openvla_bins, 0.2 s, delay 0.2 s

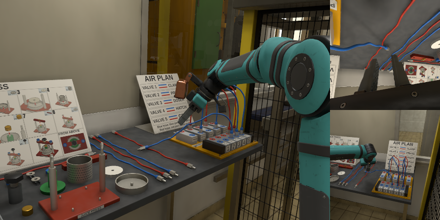R 64 38 1017, -61 73 30, -18 24 -95, 25. Base. Camera 402, 4 -97 -22

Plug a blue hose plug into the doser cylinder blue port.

99 140 140 127 113 118 57 128 128 128
